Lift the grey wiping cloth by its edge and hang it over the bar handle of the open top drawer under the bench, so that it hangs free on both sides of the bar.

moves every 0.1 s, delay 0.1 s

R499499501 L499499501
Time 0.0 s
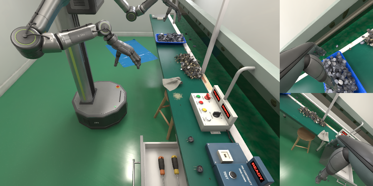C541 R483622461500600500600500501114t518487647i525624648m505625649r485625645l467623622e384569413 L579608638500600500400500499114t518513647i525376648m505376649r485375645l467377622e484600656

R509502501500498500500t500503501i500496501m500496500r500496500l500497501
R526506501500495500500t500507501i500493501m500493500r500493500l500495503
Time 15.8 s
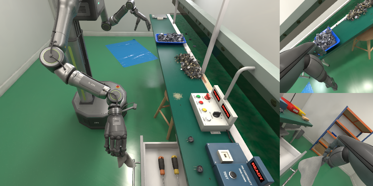C541 R481661340500588452518453413000t520551647i524566648m502558649r485557645l467560630e402591417 L510635651500600500400500499114t518513647i525376648m505375649r485375645l467377622e419630674

R499525500e501527501 L499526501e500527498
R499524501e501526500 L499525501e501526499
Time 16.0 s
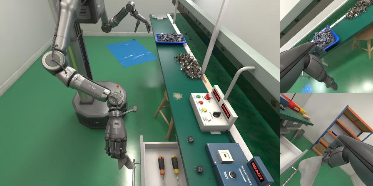C541 R481666339500588452518453413000t520551647i524566648m502558649r485557645l467560630e402596417 L510640651500600500400500499114t518513647i525376648m505375649r485375645l467377622e418634673

R499524501e500526500 L499525501e501526499
R499524501e500527500 L499525501e501527499
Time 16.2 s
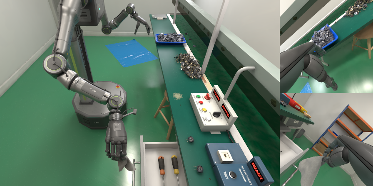C541 R481672339500588452518453413000t520551647i524566648m502558649r485557645l467560630e402603417 L510646651500600500400500499114t518513647i525376648m505375649r485375645l467377622e418641673

R499525501e501527500 L499526501e501527499
R499524501e501527500 L499525500e501527499
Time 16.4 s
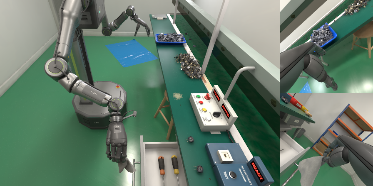C541 R481675339500588452518453413000t520551647i524566648m502558649r485557645l467560630e402605417 L510649651500600500400500499114t518513647i525376648m505375649r485375645l467377622e418643673

R499524501e501527500 L499526500e501527499
R499524501e501527500 L499525501e502527499
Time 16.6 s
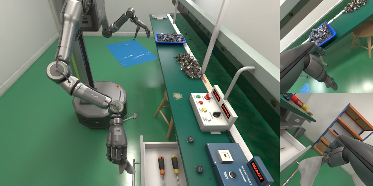C541 R481679340500588452517453413000t520551647i524566648m502558649r485557645l467560630e402609417 L510653651500600500400500499114t518513647i525376648m505375649r485375645l467377622e418647673

R499524500e501527500 L500525501e502527500
R499524500e501527500 L500525501e502527500
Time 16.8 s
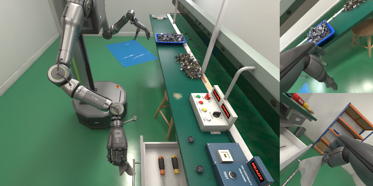C541 R481684340500588452517453413000t520551647i524566648m502558649r485557645l467560630e402614417 L510658651500600500400500499114t518513647i525376648m505375649r485375645l467377622e418652673

R499522500e500525499 L500523501e503526501
R499517501e499521497 L499518501e505523503
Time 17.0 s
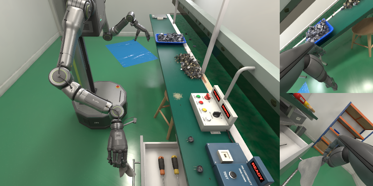C541 R481688339500588452517453413000t520551647i524566648m502558649r485557645l467560630e402618417 L510662651500600500400500499114t518513647i525376648m505375649r485375645l467377622e419656673

R500509501e499513498 L499510501e505515503
hold
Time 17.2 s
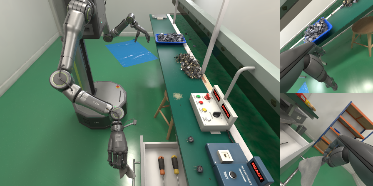C541 R481691339500588452517453413000t520551647i524566648m502558649r485557645l467560630e402622417 L510665651500600500400500499114t518513647i525376648m505375649r485375645l467377622e419660674

hold
hold
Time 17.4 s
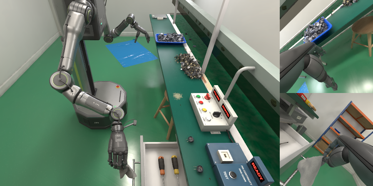C541 R481692339500588452517453413000t520551647i524566648m502558649r485557645l467560630e402623417 L510665651500600500400500499114t518513647i525376648m505375649r485375645l467377622e420662675

hold
hold
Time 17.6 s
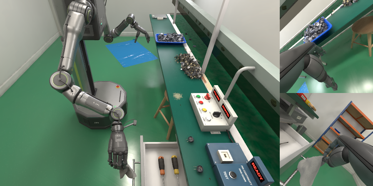C541 R481692339500588452517453413000t520551647i524566648m502558649r485557645l467560630e402623417 L510665651500600500400500499114t518513647i525376648m505375649r485375645l467377622e420662675

R509501499
R521504497
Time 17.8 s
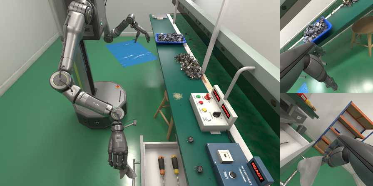C541 R481692339500588452517453413000t520551647i524566648m502558649r485557645l467560630e402623417 L510666651500600500400500499114t518513647i525376648m505375649r485375645l467377622e420662675

R535507495
R544509494
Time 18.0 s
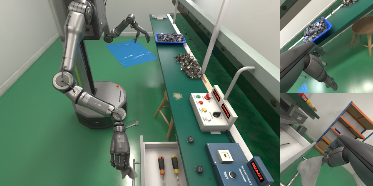C541 R485693339500588452518453413000t520551647i524566648m502558649r485557645l467560630e405624417 L510666651500600500400500499114t518513647i525376648m505375649r485375645l467377622e420662675

R548509495499500500500
R549509496499499500500
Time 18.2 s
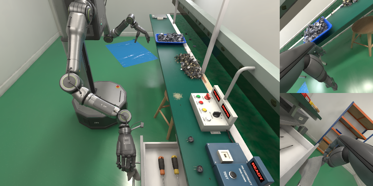C541 R493694337500588453518453413000t520551647i524566648m502558649r485557645l467560630e412627419 L510666651500600500400500499114t518513647i525376648m505375649r485375645l467377622e420662674

R547509499
R545508500
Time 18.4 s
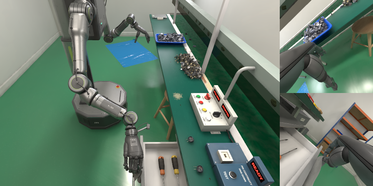C541 R501696336500588452518453414000t520551647i524566648m502558649r485557645l467560630e422630421 L510666651500600500400500499114t518513647i525376648m505375649r485375645l467377622e420662674

R543508501
R538508502
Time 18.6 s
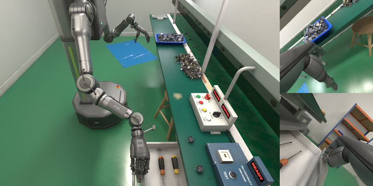C541 R509698336500588452518453414000t520551647i524566648m502558649r485557645l467560630e431632424 L510666651500600500400500499114t518513647i525376648m505375649r485375645l467377622e420662674

R515507502
R490506501
